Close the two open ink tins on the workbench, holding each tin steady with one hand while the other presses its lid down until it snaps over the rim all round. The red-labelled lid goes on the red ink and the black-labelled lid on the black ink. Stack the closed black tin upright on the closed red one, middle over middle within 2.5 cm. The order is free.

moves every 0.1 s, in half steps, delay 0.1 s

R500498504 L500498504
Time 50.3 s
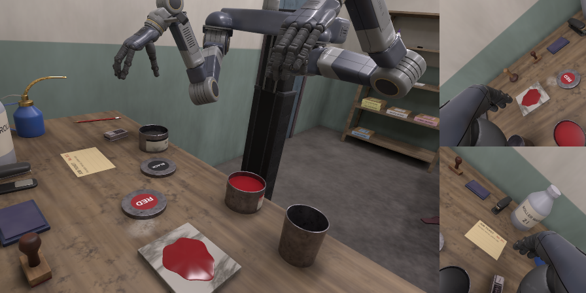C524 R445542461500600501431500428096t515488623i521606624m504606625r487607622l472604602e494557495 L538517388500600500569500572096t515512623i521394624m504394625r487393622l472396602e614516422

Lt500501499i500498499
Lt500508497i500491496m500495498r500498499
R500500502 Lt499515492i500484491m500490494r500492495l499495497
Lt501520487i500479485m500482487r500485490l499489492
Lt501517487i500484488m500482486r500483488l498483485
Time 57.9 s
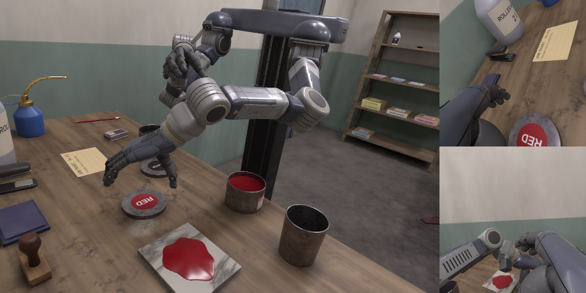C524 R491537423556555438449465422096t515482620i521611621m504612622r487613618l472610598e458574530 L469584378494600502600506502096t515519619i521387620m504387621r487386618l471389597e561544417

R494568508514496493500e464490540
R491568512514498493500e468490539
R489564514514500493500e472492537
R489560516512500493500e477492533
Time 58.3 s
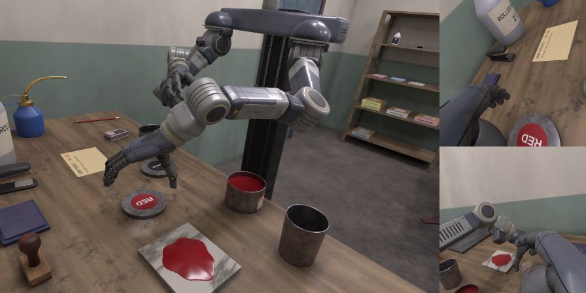C524 R490551424560557444448474418096t515482620i521611621m504612622r487613618l472610598e453573537 L469584378494600502600506502096t515519619i521387620m504387621r487386618l471389597e561544417

R489556516512500493500e479492531
R491550516510502492500e483492527
R491542516510502492500e487494521
R493534514508502494500e489494518
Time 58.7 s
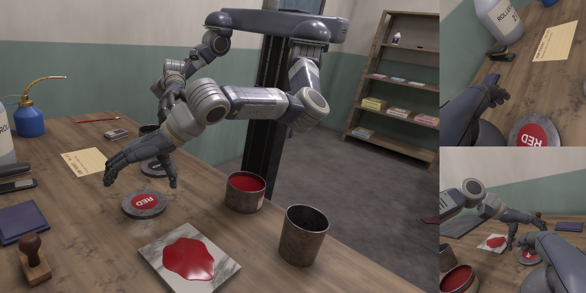C524 R488563427563558449447485417096t515482620i521611621m504612622r487613618l472610598e449572544 L469584378494600502600505502096t515519619i521387620m504387621r487386618l471389597e561544417

R493526512506500496500e491494514
R496518510504500498500e494496510
R498512506e496496504
hold
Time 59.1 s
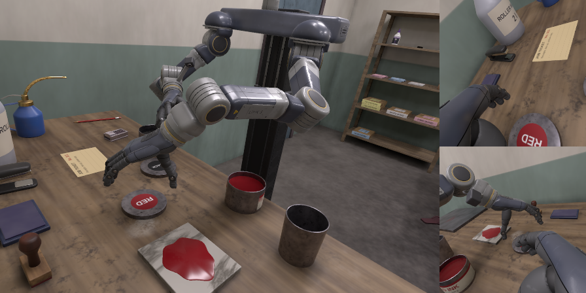C524 R486570429565559451446491417096t515482620i521611621m504612622r487613618l472610598e447571547 L469584378494600502600505502096t515519619i521387620m504387621r487386618l471389597e561544417

hold
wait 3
R502496504
hold
R502498504
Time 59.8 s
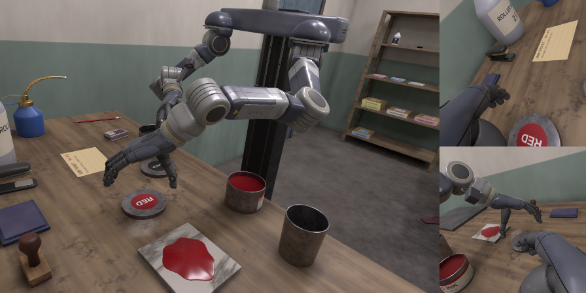C524 R486570430565559451446491417096t515482620i521611621m504612622r487613618l472610598e447571547 L469584378495600502600505502096t515519619i521387620m504387621r487386618l471389597e561544417

hold
hold
L502504502
L500512502
L500528502
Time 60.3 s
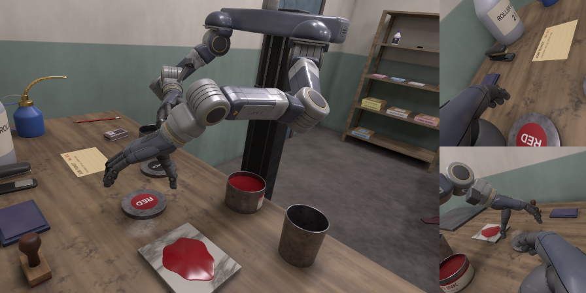C524 R486570430565559451445491417096t515482620i521611621m504612622r487613618l472610598e447571548 L469584378495600502600505502096t515519619i521387620m504387621r487386618l471389597e561544417

L500542502
L500546504
L500540502
L502530502
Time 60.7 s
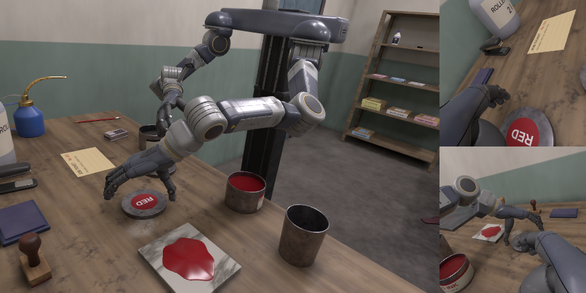C524 R486570430565559451445491417096t515482620i521611621m504612622r487613618l472610598e447571548 L468593378495600502600505502096t515519619i521387620m504387621r487386618l471389597e560547419

L502520502
L502512504
L500506504
hold
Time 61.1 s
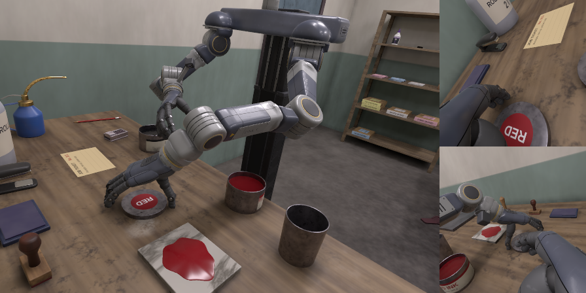C524 R486570430565559451445491417096t515482620i521611621m504612622r487613618l472610598e447571548 L468597378494600502600505502096t515520619i521387620m504387621r487386618l471389597e560550420

L502504502
hold
Lt501492505i500508505m500508504r500509504l501508506
Lt500489506i500511505m500512504r500513504l501511507
Lt500487505i500512504m500512503r500512503l501510506
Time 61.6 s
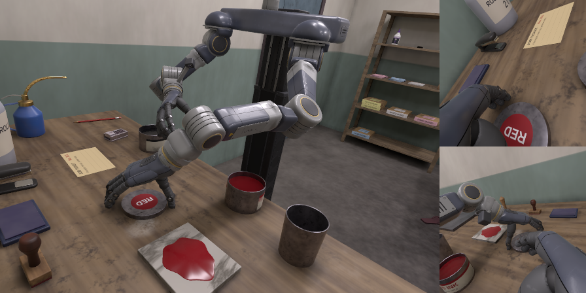C524 R486570430565559451445491417096t515482620i521611621m504612622r487613618l472610598e447571548 L468597378495600502600505502096t515519620i521391623m504391624r487391620l472393600e559549420

Lt500483504i500510502m500511501r500510501l500507504
Lt500483503i500507500m500512500l500503502
Lt501493503i500502500m500500501r500504500l500503502
Lt501493503i500503501
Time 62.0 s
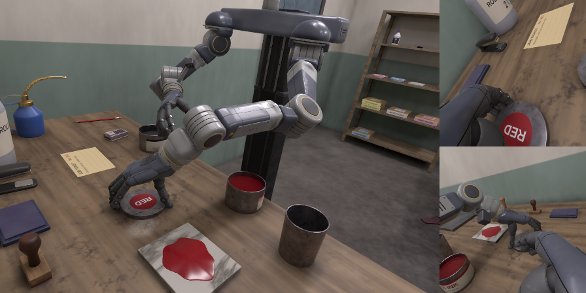C524 R486570430565559451446491417096t515482620i521611621m504612622r487613618l472610598e447571548 L468597378495600501600505502096t514513621i521399624m504400625r488403622l472402606e559549420

Lt501493504
Lt500491503i500506502m500501500r500502500l500502501
hold
hold
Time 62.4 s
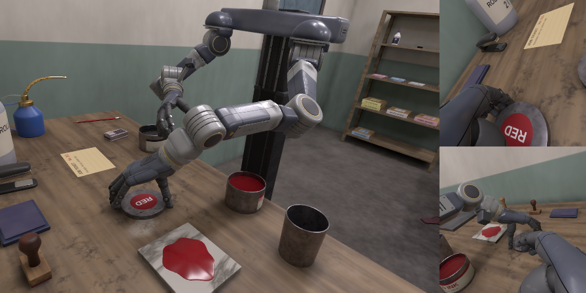C524 R486570430565559451446491417096t515482620i521611621m504612622r487613618l472610598e447571548 L468597378495600501600505502096t515515622i521400625m504399625r488405622l472404607e559549420

L502504502
L504500502i499503500
hold
L502498502
hold
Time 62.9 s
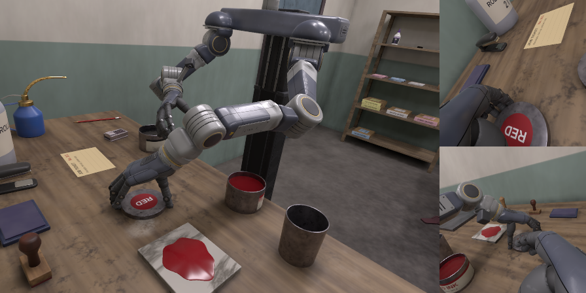C524 R486570430565559451445491417096t515482620i521611621m504612622r487613618l472610598e447571548 L468597378495600502600505502096t515514622i521400625m504400625r488406622l472405607e560549420

L500494504
L500482504
L502464502e504480490
R504500498 L502440502
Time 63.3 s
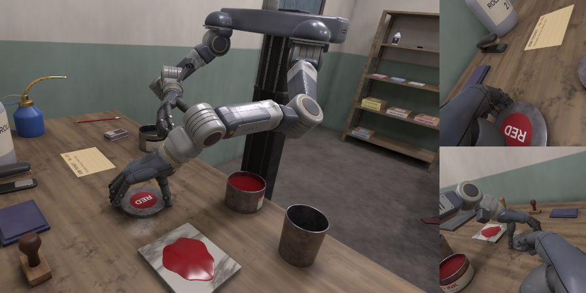C524 R486570430565559451445491417096t515482620i521611621m504612622r487613618l472610598e447571548 L468595378495600502600505502096t515513623i521400625m504400625r487405621l472405607e560549419

R510504492 L506422504
R519510483 L520416507500502500500
R527516471500500498500 L538422510500504500500
R532518463 L563444515500508500500
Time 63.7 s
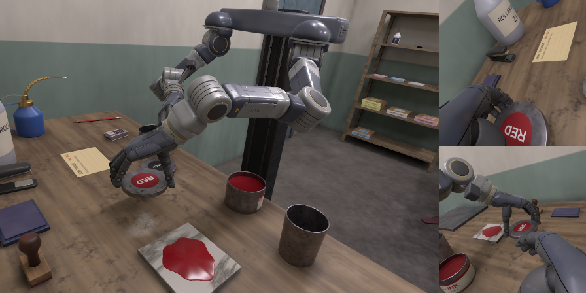C524 R488571427565559452446491417096t515482620i521611621m504612622r487613618l472610598e448572545 L470580378495600501600505501096t515513623i521400625m504399625r487405621l472405607e563543416

R534518461 L585468520500510500500e572506495
R536520462 L597486522500510498500e582512502
R536520462 L601496524500512498500
R534520463e516494459 L599500524502512498500
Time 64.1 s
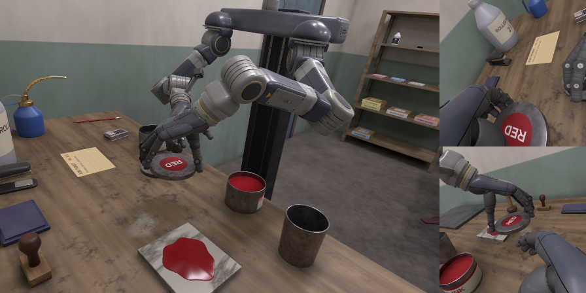C524 R496576418565559452446492416096t515482620i521611621m504612622r487613618l472610598e453572535 L489572382495600501600505494096t515513623i521400625m504399625r487405621l472405607e583545416

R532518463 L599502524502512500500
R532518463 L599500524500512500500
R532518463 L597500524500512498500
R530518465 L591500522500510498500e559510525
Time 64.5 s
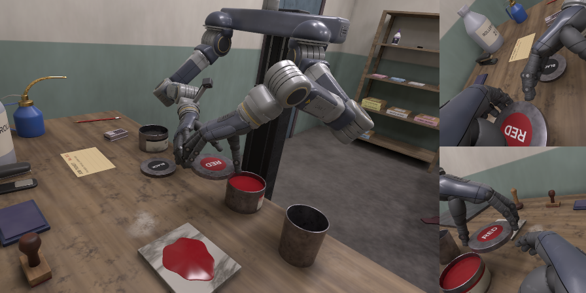C524 R503580410565559452446492416096t515482620i521611621m504612622r487613618l472610598e456571528 L508572386495600501599505487096t515513623i521400625m504399625r487405621l472405607e595550421

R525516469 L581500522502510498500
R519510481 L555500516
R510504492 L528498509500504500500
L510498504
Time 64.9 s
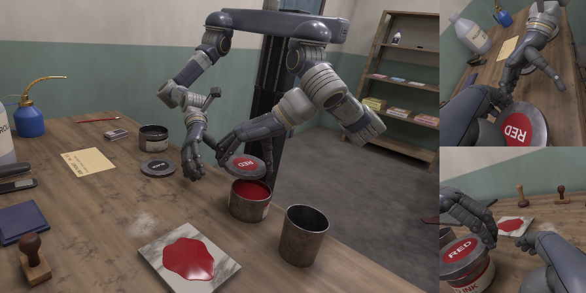C524 R509584403565559452446492416096t515482620i521611621m504612622r487613618l472610598e460571522 L525572390496600502598505480096t515513623i521400625m504399625r487405621l472405607e606552426

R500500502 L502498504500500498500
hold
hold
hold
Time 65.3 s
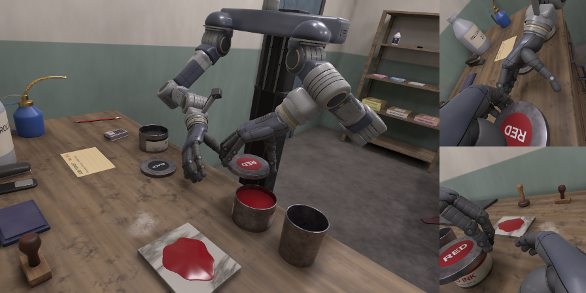C524 R509584402565559452445492417096t515482620i521611621m504612622r487613618l472610598e461571521 L527572391496600502598504480096t515513623i521400625m504399625r487405621l472405607e607552427

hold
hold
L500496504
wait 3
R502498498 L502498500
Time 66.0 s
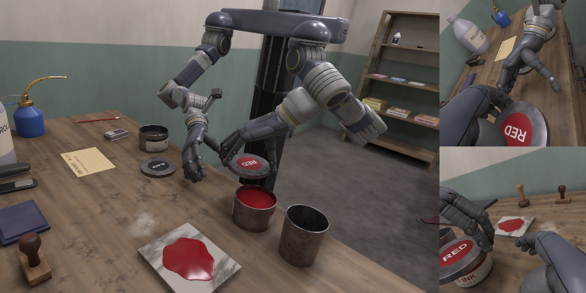C524 R509584402565559452445492417096t515482620i521611621m504612622r487613618l472610598e461571521 L527572391496600502598504480096t515513623i521400625m504399625r487405621l472405607e607552427

R506498490 L506498492
R515498475 L515498477
R526498459e516474455 L524498463
R530496447 L528498451
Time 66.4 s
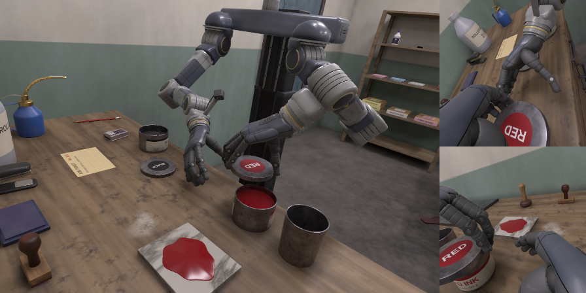C524 R511584398565559452446492417096t515482620i521611621m504612622r487613618l472610598e462570518 L529572387496600502598504480096t515513623i521400625m504399625r487405621l472405607e607551426

R532496445 L530498447
R530496449 L530498449e493474486
R526498459 L526498457
R515498477 L517496473
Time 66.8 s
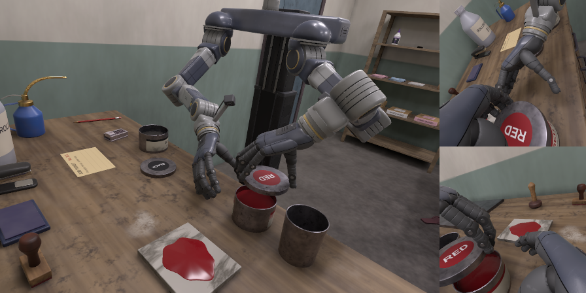C524 R518584386565559452446492416096t515482620i521611621m504612622r487613618l472610598e468563507 L536572375496600502598504480096t515513623i521400625m504399625r487405621l472405607e605547424

R506498492 L509496488
L502498498
hold
hold
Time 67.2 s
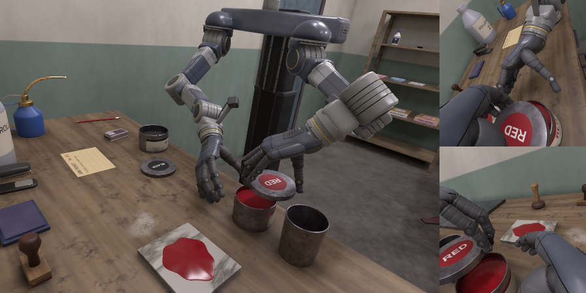C524 R519584383565559452445492417096t515482620i521611621m504612622r487613618l472610598e471560504 L537572372496600502598504480096t515513623i521400625m504399625r487405621l472405607e605545422

hold
R494498508 L496502506
R485498513 L490508510498500500500
R473500521 L481516515
R469500525 L477522519496500500500
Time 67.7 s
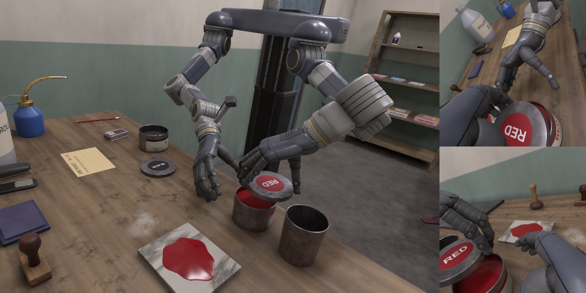C524 R517584385565559451445491417096t515482620i521611621m504612622r487613618l472610598e470561505 L536573373496600501598504479096t515513623i521400625m504399625r487405621l472405607e604546423

R475498519 L477526519
R487498511 L481524515496500500500
R496498506 L490518510
R500498504 L496514506
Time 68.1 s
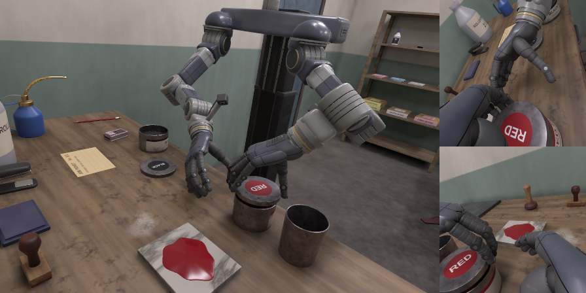C524 R513584388565559451445492417096t515482620i521611621m504612622r487613618l472610598e466563508 L531579376497600499598503479096t515513623i521400625m504399625r487405621l472405607e604550424

L500514504
L500514504
L500510502
L500506502t500495501i500504501
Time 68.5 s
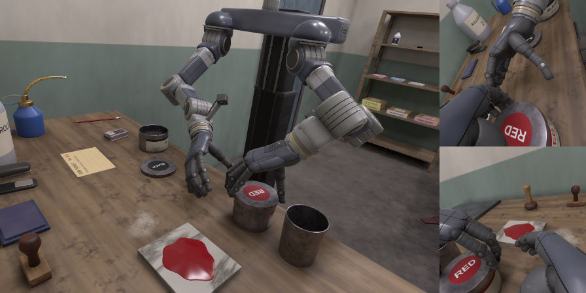C524 R513584388565559452445492417096t515482620i521611621m504612622r487613618l472610598e466563508 L531582376497600499598503479096t515513623i521400625m504399625r487405621l472405607e603552425

Lt500498500i500501500
Lt500501500i500499500m500499500r500499500l500499500
Lt500503499i500497500m500497500r500498500l500498499
Lt500503498m500496500r500496500l500497498
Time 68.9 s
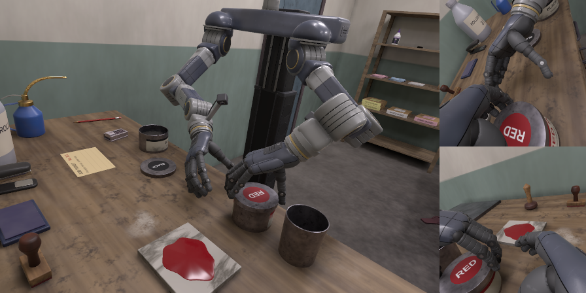C524 R513584388565559452445492417096t515482620i521611621m504612622r487613618l472610598e466563508 L531583376497600499598503479096t515514622i521399625m504399625r487404621l472405607e603553425

Lt500504497i500496499m500495500r500495500l500495498
Li500492497m500493498r500488498l500490495
Lt500501500i500493497r500488498l499486492
Lt500499501i500496498l499490494
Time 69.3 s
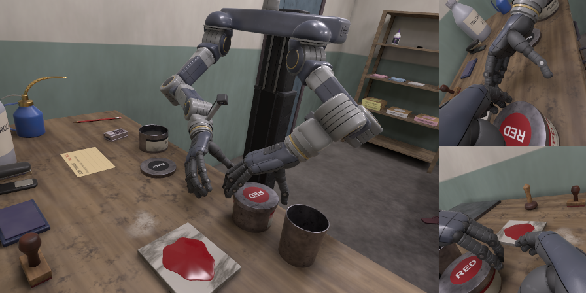C524 R513584388565559452445492417096t515482620i521611621m504612622r487613618l472610598e466563508 L531583376497600499598503479096t515518620i521392623m504392624r487395621l473399604e603553425

L500490504l499496497e502490494
L500480504l500498499
L502476502
L500478502l499497498
